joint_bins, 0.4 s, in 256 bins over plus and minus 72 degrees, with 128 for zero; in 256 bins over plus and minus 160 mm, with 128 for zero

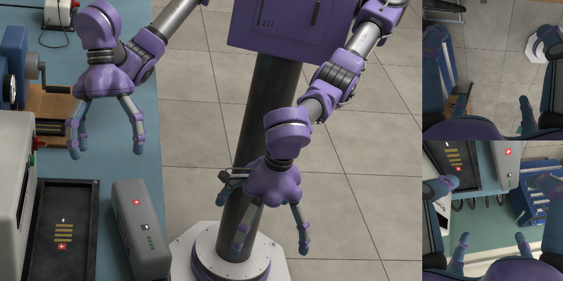R joints 46 23 91 91 -135 0, 730 -336 263, 47 29 -84, 38 79 48, 162, tips 0 -91 179, 91 0 179, 0 91 179, -91 0 179. L joints 68 -19 39 46 -139 135, 754 33 163, 0 0 -100, -40 -92 0, 195, tips 0 110 179, 110 0 179, 0 -110 179, -110 0 179. Camera 1765 -33 1136, -79 -6 -61, -19 97 14

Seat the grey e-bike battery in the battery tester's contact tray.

138 100 96 100 106 115 211 128 128 128 128 128 128 128 128 128 128 128 128 128 128 128 128 128 128 255 128 128 128 128 128 128 128 128 128 128 128 128
